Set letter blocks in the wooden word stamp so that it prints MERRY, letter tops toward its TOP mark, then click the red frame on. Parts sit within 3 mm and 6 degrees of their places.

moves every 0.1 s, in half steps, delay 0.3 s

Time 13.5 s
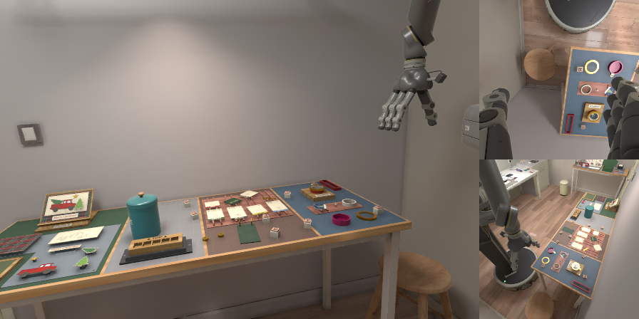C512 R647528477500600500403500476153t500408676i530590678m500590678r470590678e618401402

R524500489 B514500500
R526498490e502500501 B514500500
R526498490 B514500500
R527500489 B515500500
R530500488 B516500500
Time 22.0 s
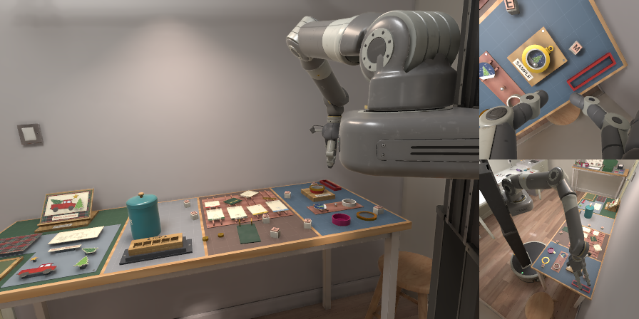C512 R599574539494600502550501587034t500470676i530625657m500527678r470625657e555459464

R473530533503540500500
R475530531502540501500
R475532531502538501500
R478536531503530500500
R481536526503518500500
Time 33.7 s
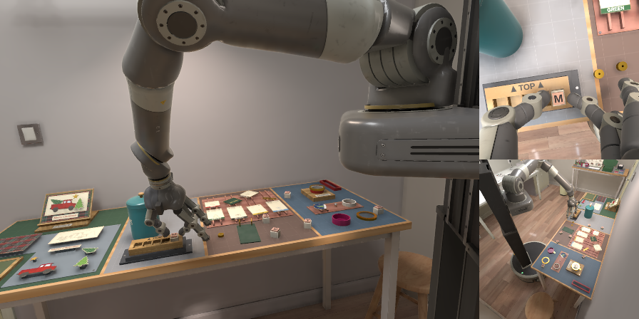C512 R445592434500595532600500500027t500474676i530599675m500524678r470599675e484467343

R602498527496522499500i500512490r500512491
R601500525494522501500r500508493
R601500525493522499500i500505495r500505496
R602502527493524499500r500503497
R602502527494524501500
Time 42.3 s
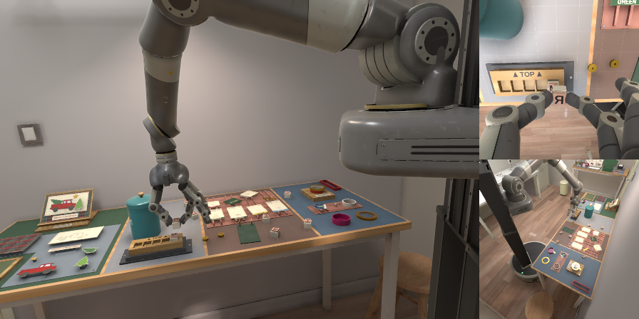C512 R444584434502600501599498514018t500478676i530595676m500520678r470595676e483454366

R483530496
R497520500
R500508500
hold
R502500501
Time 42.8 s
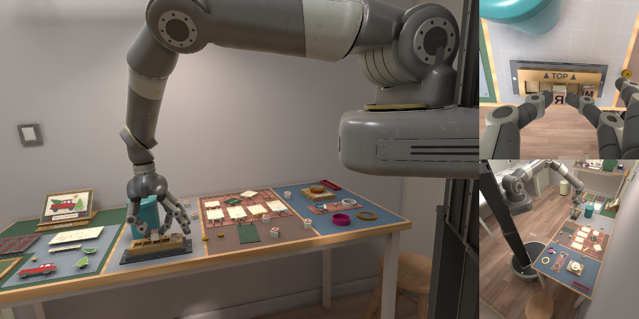C512 R431590431501600501598499520018t500478676i530595676m500520678r470595676e480464367

hold
hold
R500502500500500497500
R502504501498500496500
R500506503
R499504502
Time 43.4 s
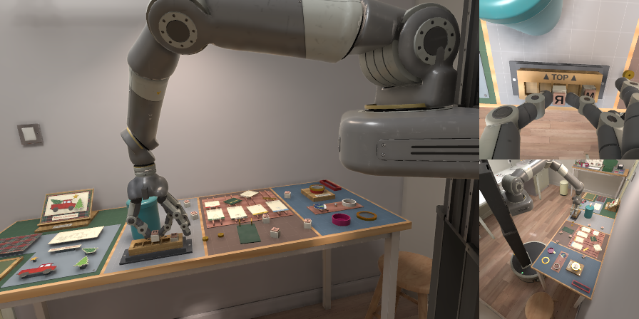C512 R431591431501600501598499520018t500478676i530595676m500520678r470595676e480464368

R500508500
R500512500
R500512500
R500508500
R502506501
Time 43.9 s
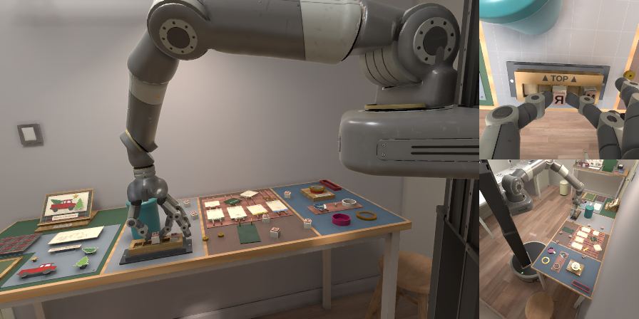C512 R431593432502600500598498520018t500478676i530595676m500520678r470595676e480467369

R502504501
hold
hold
hold
Rt500503499m500495498
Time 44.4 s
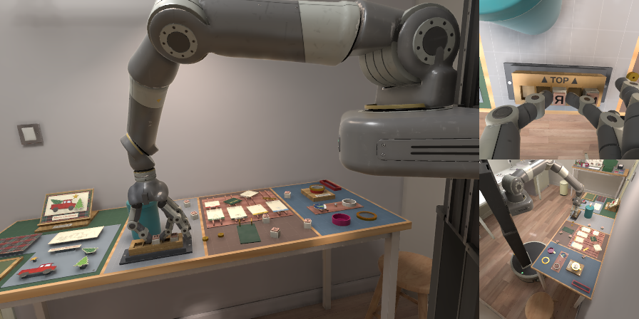C512 R431595432502600500598498520018t500478676i530595676m500520678r470595676e480468369

Rt500501500m500499500
Rt500498500m500501500
Rt500497500m500503500
Rt500496500m500504500
hold
Ri500512494r500512494
Ri500520489r500519489
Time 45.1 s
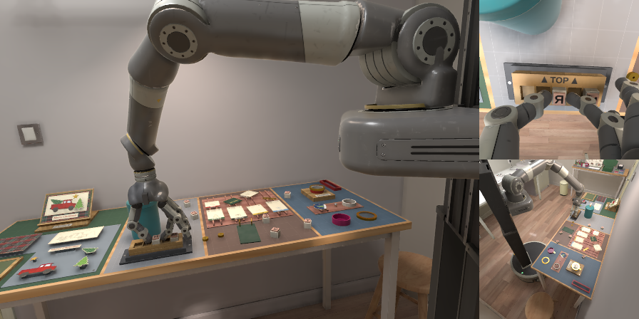C512 R431595432502600500598498520025t500475676i530595676m500523678r470595676e480468369

R500490500t500498500i500520488m500501500r500519489
R503472500i500516489r500516489
R522464511500494500500i500511491r500512491
R552470525500486500500i500507494r500508493
R576480536501478498500t500497500i500503497m500504500
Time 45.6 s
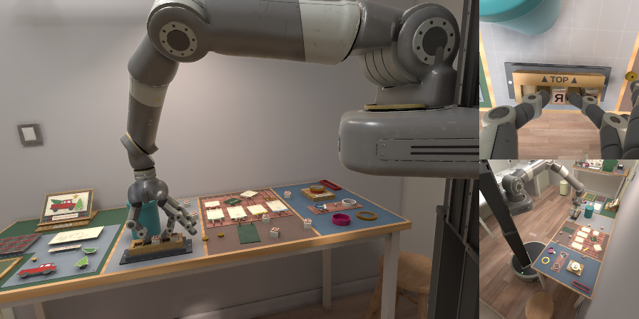C512 R431593432502600500598498520029t500473676i530615665m500525678r470614666e480467369

R587490542504468498500
R590496542504464498500i500505496
R591500543503462500500r500501499
R593502545503462500500e516462547
R593504545503464500500i500501499e519464552
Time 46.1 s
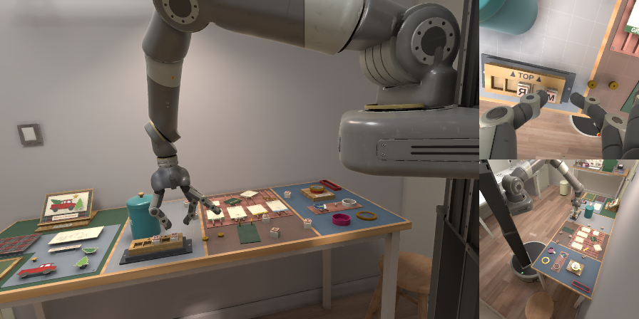C512 R452587441502600503590497543036t500470676i530621660m500529678r470624657e484452374

R591504543503464500500
R593502545503462500500
R593502545504462501500
R591502543504464501500
R590504542503464500500
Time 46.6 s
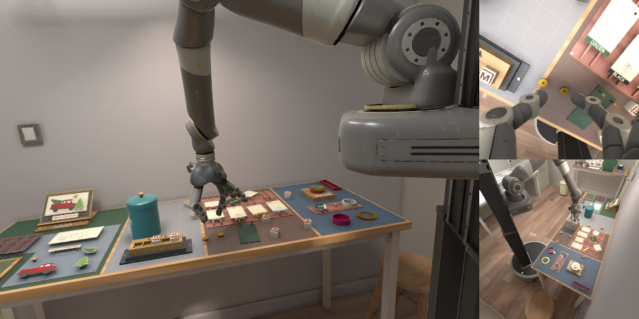C512 R477588454500600506569496573037t500469676i530625657m500529678r470625657e491440392

R587504542502464501500
R584506540503466503500e568476594
R579508536503468503500e562486579
R573512534502472501500e557498570
R564520532500478500500e555506568
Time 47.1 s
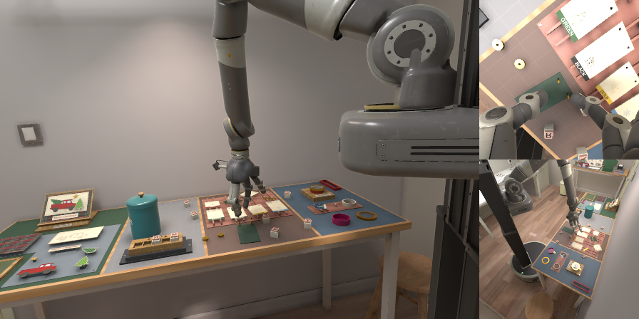C512 R500589465496600508543494590037t500469676i530625657m500529678r470625657e504432413

R554526526500484500500e556510567
R534528515502490501500e542514553
R515526504e525516536
R503516500500500500500e512512517
Re503504505
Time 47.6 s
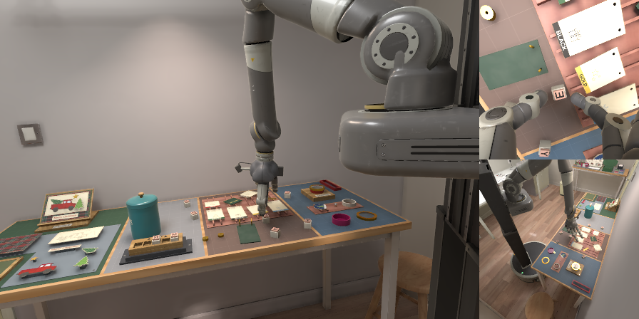C512 R518595473493599509521493597037t500469676i530625657m500529678r470625657e522433436

hold
hold
R499510502
R500518500
R500518500
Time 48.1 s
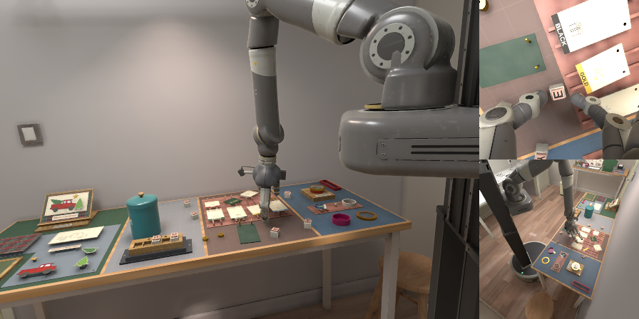C512 R518597473493599509521493597037t500469676i530625657m500529678r470625657e524434438

R500516500t500505500m500495500
R500512500t500513500m500487500
R500506500t500513500m500487500
R500502500t500503499m500497499r500499501
Rt500503497i500496503m500494496r500495504
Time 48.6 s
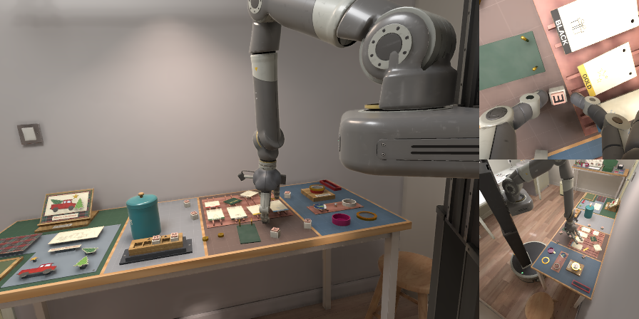C512 R518602473493599509521493597028t500474676i530625657m500524679r470625657e526438443

Rt500505497i500493506m500491496r500493506
Ri500493506r500492506
Rt500507498i500492506m500490497r500492506
Ri500492506r500492506
R500498500i500492506r500492505
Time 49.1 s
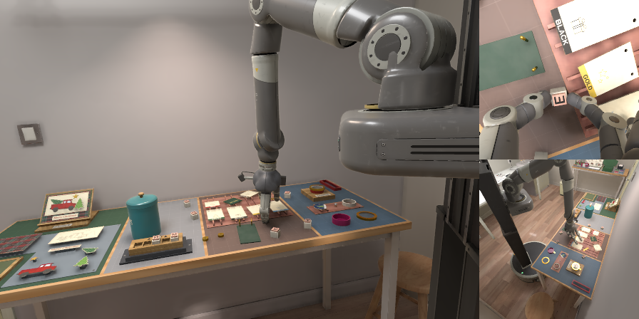C512 R518602473493599509521493597024t500476676i530620661m500523678r470619661e527438443

R498480499t500506498i500492505r500492505
R494462498i500492505r500492505
R477448487i500493504r500492505
R456442477500496500500i500493504r500492505
R437450467501494498500r500492504
